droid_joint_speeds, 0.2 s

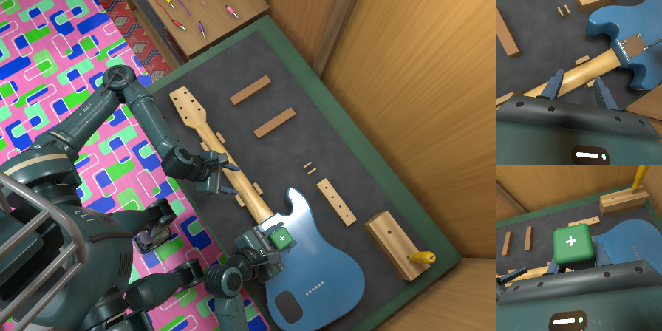R joints 95 58 -75 130 -124 81 67, 495 -189 255, 79 8 -60, 9 -100 -1, 42. L joints 75 33 -76 122 -129 77 54, 461 14 123, 53 -36 -77, -55 -84 1, 56. Torso joints 363. Base. Camera 400 -182 1128, 11 21 -97, 88 -48 0

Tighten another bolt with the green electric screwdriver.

[-0.04, 0.01, -0.02, 0.02, -0.05, -0.02, 0.02, 0.71, 0.00, 0.00, 0.00, -0.01, 0.00, 0.00, 0.00, 0.49, 0.000, 0.000, 0.000, 0.00]
